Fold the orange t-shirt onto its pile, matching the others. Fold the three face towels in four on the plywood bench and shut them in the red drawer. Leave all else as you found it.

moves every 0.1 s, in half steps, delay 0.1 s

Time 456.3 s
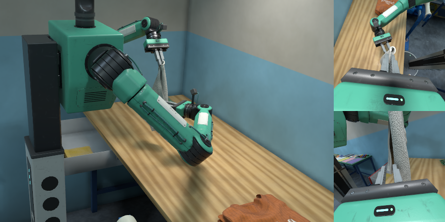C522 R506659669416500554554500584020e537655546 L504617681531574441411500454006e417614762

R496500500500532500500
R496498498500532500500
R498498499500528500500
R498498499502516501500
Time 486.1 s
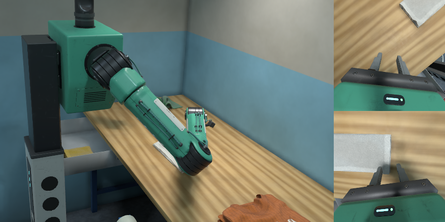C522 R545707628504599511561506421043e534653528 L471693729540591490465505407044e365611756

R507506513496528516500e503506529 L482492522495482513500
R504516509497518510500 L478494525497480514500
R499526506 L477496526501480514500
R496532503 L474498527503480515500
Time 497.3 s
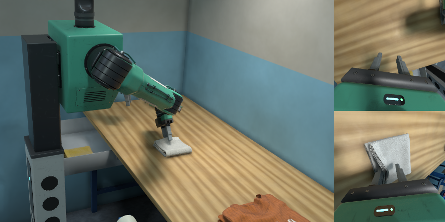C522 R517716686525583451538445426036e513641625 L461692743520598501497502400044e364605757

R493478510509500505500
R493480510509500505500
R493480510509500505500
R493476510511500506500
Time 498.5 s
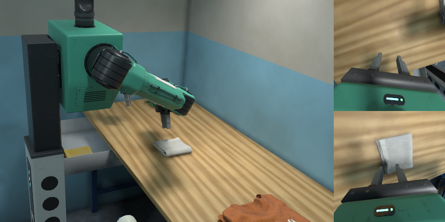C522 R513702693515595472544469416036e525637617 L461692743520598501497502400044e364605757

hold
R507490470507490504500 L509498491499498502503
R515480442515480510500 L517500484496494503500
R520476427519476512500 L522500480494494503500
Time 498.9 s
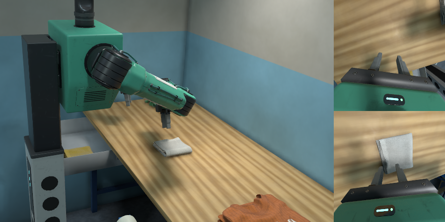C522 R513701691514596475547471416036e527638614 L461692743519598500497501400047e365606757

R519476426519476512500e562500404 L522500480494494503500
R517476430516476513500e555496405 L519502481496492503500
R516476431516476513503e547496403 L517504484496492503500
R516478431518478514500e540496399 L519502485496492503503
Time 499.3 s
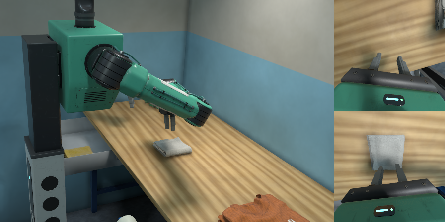C522 R518696676509599490563487423036e541638592 L466693739517598497503497400047e368615756

R518478431519478512500 L521502482495492502500
R518476431517476511500 L521502482495494502500
R517476430517476511500 L518502482496494503500
R516478431518478514500 L518502482495492504500
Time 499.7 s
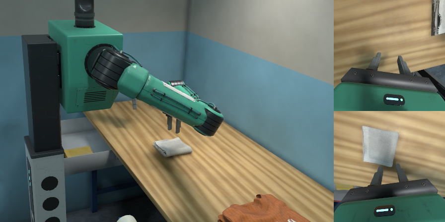C522 R522691662501600505576502435039e549637570 L471694736516599494508493401050e372622756

R518478431519478512500 L522502480494492503500
R515480429519476508500 L532506469495492502500
R511480427520474501503 L544510455496488503500
R510482426521476500500 L549512449498488504500
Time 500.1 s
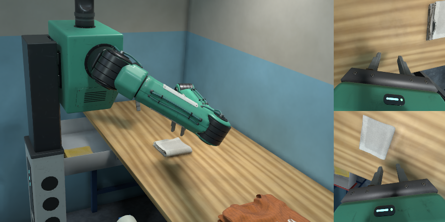C522 R526686647492598518585516450039e551634546 L476695731514599491514489402050e378629754

R511482424522476500500 L548514448495488504500
R511484424522476500500 L548514448495486504500
R508482425522476500500e472460390 L548514448496486503500
R507482427522476500500 L548514448496488503500
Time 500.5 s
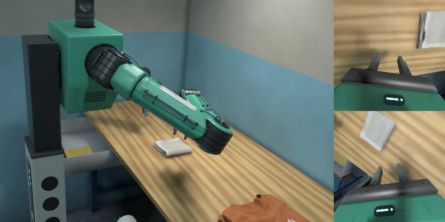C522 R529683632488594532593522470042e547629521 L487698721512599489524487404050e390642750

R510482426522476498500 L548512448496488503500
R510484426522476498500 L547512450496488503500
R509482428522474500500 L547514450495488504500
R509482428522474500500 L548514451495488504500
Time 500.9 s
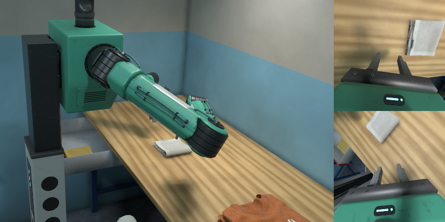C522 R531679616482588544597524491042e538620499 L497702710510599488533485407050e403652744

R510482429522476500500 L548514451496488503500
R509482428523476499500 L547514450495486502500
R508482434522476498500 L543514453495488502500
R504488459513484500500 L531522462497492501500
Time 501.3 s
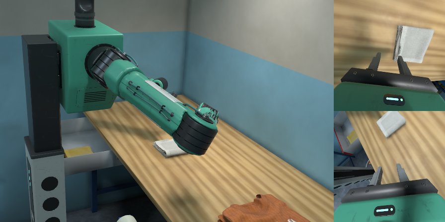C522 R534676600474580555596523512042e527608482 L508705699509598485542483411050e415659737

R500496487504494500500 L520530474
L512534481500500500500
L509532482
L510532481
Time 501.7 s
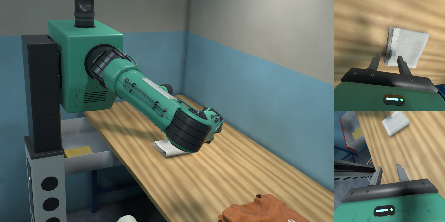C522 R535674595470576557595522520042e524605478 L514711693508598484546482413050e421663731

L510530481
L505518487
hold
hold
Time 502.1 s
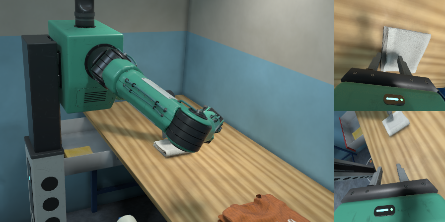C522 R535675595470577557595522520042e524605478 L516717689508598484545482413050e423666728

hold
hold
hold
R495498502 L498498504
L497498505
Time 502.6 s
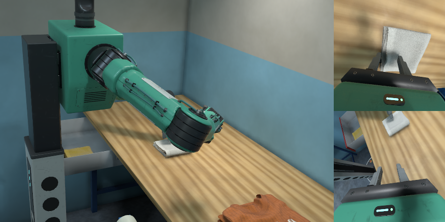C522 R535674595470577557595522520042e524605478 L516717689508598484545482413050e423666728

hold
hold
hold
L498508499
L498516499500500500503
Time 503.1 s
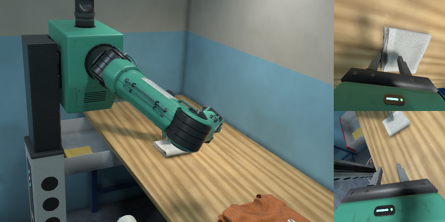C522 R534674595470577557595522520042e524605478 L516717689508598484545482413050e423666728

L497520501
L497518501
L498518499
L498518499
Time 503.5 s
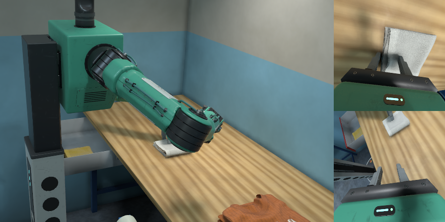C522 R534674595470577557595522520042e524605478 L516722689508598484545482413053e423666727

L497510501502500501500
L497504501
hold
hold
L498502499498500499496
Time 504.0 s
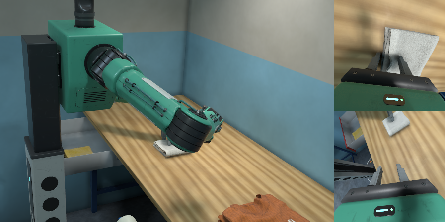C522 R534674595470577557595522520042e524605478 L516723689508598485545483413053e423667726

L499502497498500499492
L499504497498500499500
L500504496498500499495
L500502496496500498500
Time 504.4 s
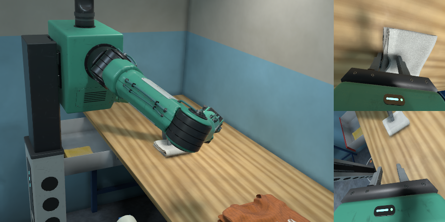C522 R534674595470577557595522520042e524605478 L516723689509598483545481413044e422667726

L497502496496500498496
L498504495496500498500
L500504496496500498495
L500502496495500497500
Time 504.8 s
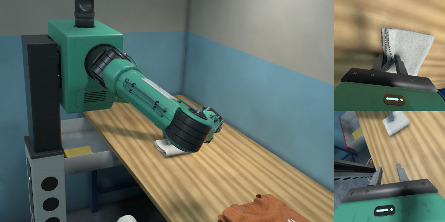C522 R534674595470577557595522520042e524605478 L517723688510597480545478413036e422667726

L497502496496500498496
L498502495498500499500
L500502496500500500495
L500502496
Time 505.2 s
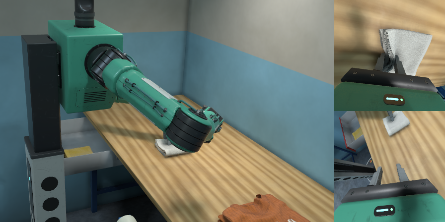C522 R534674595470577557595522520042e524605478 L517723687512597478544475414027e421668726

L498502495500500500495
L498502495
L500502496500500500494
L500502496
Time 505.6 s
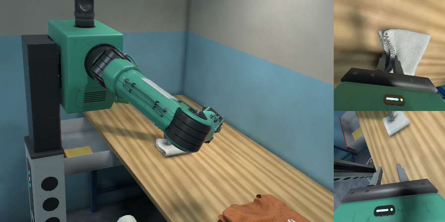C522 R534674595470577557595522520042e524605478 L518723686512597477544474414020e422668725

L500502496500500500492
L499502497500500500492
L496506498502500501493
L498506499502500501493
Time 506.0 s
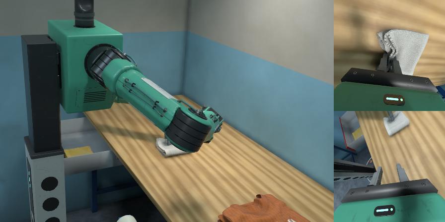C522 R534674595470577557595522520042e524605478 L518722685513597477544474414013e422668725

L497508501499500502494
L496508503499500502494
L496508503500500500494
hold
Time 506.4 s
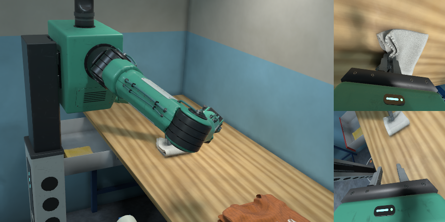C522 R534674595470577557595522520042e524605478 L518722685512597477544474414011e423668725

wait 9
L496496498504500502500
L498484495505500503500
L501476494505500503500e517492507
R497498501 L501470494504500502500
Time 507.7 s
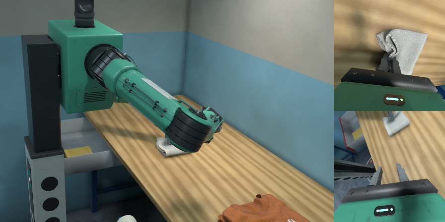C522 R534675595470577557595522520042e524605478 L518720684511597479545476414011e423668725

L500466496504500502500
L499468493504500502500
L503470490505500503500
L507470488505500503500
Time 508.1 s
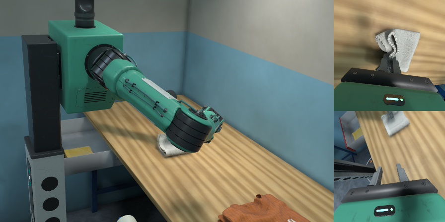C522 R534674595470577557595522520042e524605478 L519714683510598481545479413011e427666726

L505470487505500503500
L504472488505502503500
L504472488505502503500
L504474488505500503500
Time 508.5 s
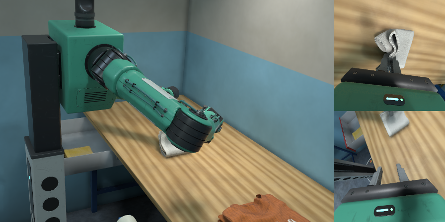C522 R535675595470577557595522520042e524605478 L521708680508599485545484412011e432665725

L502484492
hold
L497498501502500501500
hold
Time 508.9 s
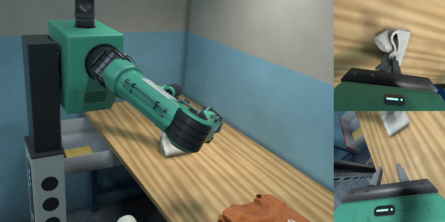C522 R534675595470577557595522520042e524605478 L522705678506599487546486412011e435665724

hold
hold
hold
L496484498504500500500
L497470494508500502500
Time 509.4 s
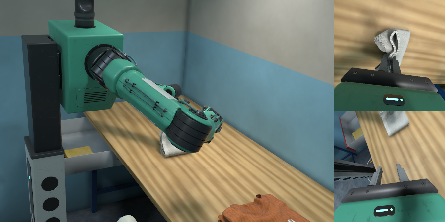C522 R534675595470577557595522520042e524605478 L521705678506599488546487412011e435665724

L496464491509500505500
L495464493508500506500
L497462494509500505500
L492466498509500505500e527474512
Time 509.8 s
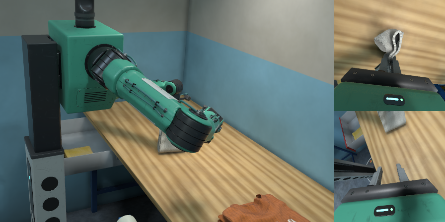C522 R534675595470577557595522520042e524605478 L521697676503600494546493412011e439663724

L476474515507500504500e506466535
L459484535e477474544
L450490544504500502500
L447490545
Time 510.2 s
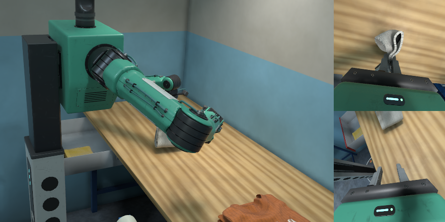C522 R535675595470577557595522520042e524605478 L516692681502600498546497411011e439658729

L448488543
L450490544504500502500
L448490543
L448490543
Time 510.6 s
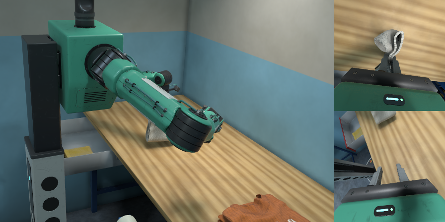C522 R534674595470577557595522520042e524605478 L505690690501600499546499411011e429656737

L449488545504500502500
L453490543
L469494524
hold
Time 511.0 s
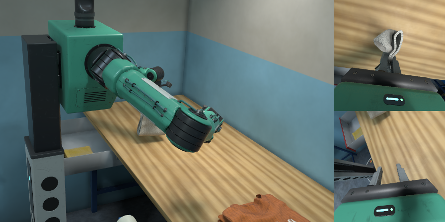C522 R534674595470577557595522520042e524605478 L495688698500600500546500411011e417652743

hold
L500498500
hold
hold
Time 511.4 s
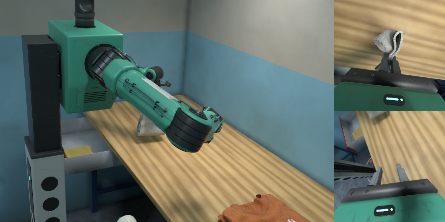C522 R535675595470577557595522520042e524605478 L495688699500600500546500411011e416651744

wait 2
L497500501
hold
L480500512
L453500529
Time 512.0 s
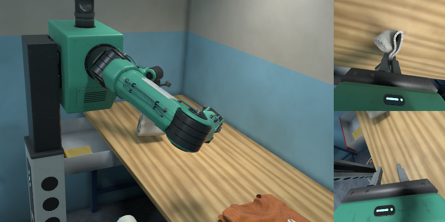C522 R534675595470577557595522520042e524605478 L495688699500600500546500411011e415651744

L433500542
L428498546
L429500544
L430500542
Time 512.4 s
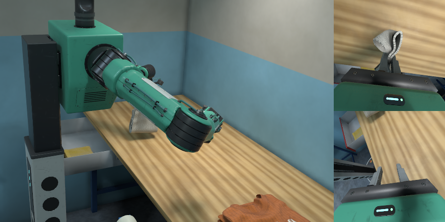C522 R534674595470577557595522520042e524605478 L483689706501600500546500411011e401646749

L432500543501500503500
L432500543
L430500542
L430500542
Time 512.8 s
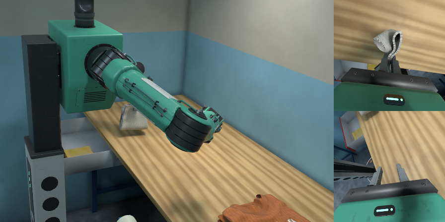C522 R534674595470577557595522520042e524605478 L469689716500600500546500411011e384634754

L432500543
L430500542
L431500545
L430500542
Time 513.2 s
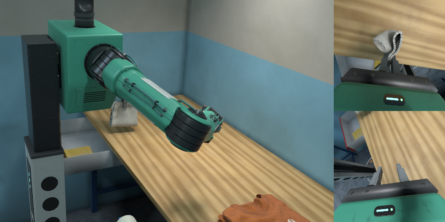C522 R534674595470577557595522520042e524605478 L454689725500600500546500411011e369615756

L430500538
L431500527
L430500522
L431500520
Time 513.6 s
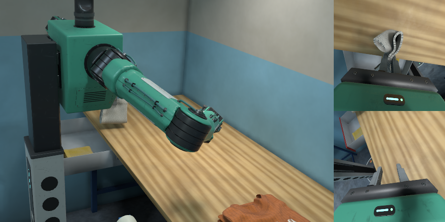C522 R534674595470577557595522520042e524605478 L440690733500600500546500411011e361592756

L431500520
L430500522e492420485
L430500522
L431500520
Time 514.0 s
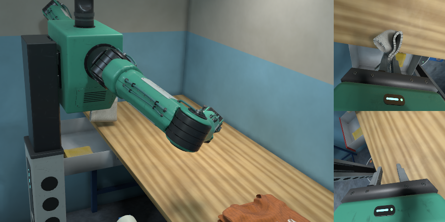C522 R534675595470577557595522520042e524605478 L425690738500600500546500411011e359572754

L431500520
L431502520
L430502522
L431500520
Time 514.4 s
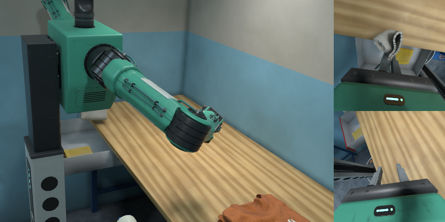C522 R534674595470577557595522520042e524605478 L410690742500600500546500411011e359558750

L430502517
L428508512505500503500
L428514507507500504500
L429514506507500504500
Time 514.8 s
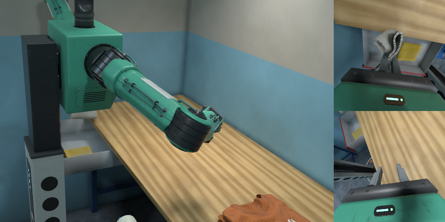C522 R534674595470577557595522520042e524605478 L395692746500600501546501411011e360551747

L427514507507500504500
L427514507507500504500
L442526512507500504500
L460542520507500504500
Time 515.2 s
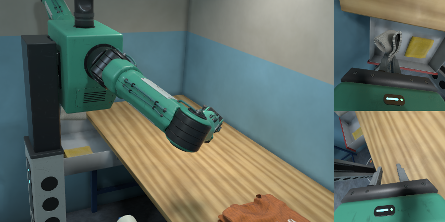C522 R534674595470577557595522520042e524605478 L380695747497600505546506411011e356551745

L474554524509500505500
L476556528509500505500
L476556528507500504500
L477556526507500504500
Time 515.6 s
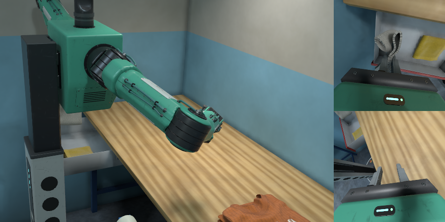C522 R534674595470577557595522520042e524605478 L373706752495599510546511412010e353561747

L482550522507500504500
L490542515
L493536510505500503500
L495536509
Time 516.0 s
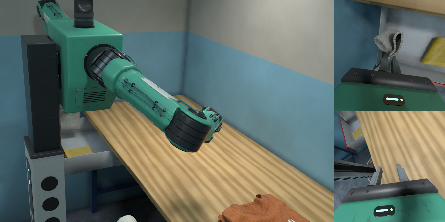C522 R534674595470577557595522520042e524605478 L369717757493599513545514412010e353572750

L494536508505500503500
L494536508
L495526504504500502500
hold
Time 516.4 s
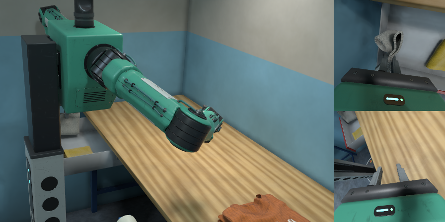C522 R534674595470577557595522520042e524605478 L368725759492599515545517412010e354580752

hold
L500496500
hold
hold
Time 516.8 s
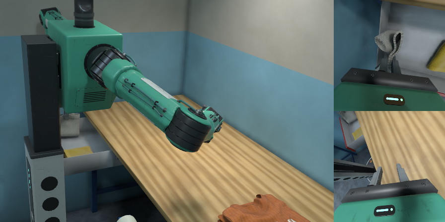C522 R534674595470577557595522520042e524605478 L368727759492598515545517413010e354582753

hold
hold
L499498497
hold
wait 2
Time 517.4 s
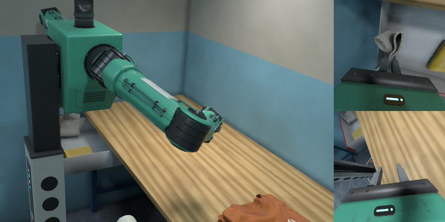C522 R534674595470577557595522520042e524605478 L368727759492598515545517412010e354582753

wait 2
L501504494505500503500
L504510488509500505500
L506512485511498506500
L505512487511500506500
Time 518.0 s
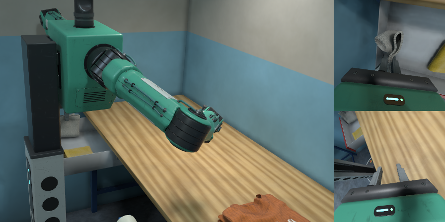C522 R534674595470577557595522520042e524605478 L369728758491598518545520413010e354584753

L505512487511500506500
L506512485512500504500
L508514481512500504500
L509516478511500506500
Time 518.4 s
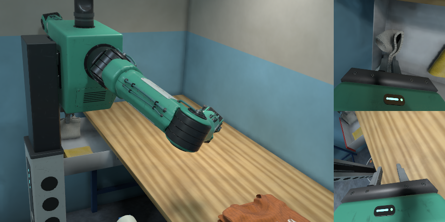C522 R534674595470577557595522520042e524605478 L370731755487596525544528415010e356589754

L510516476512500507500
L511516474512500507500
L511516474512500507500
L510518476514500507500
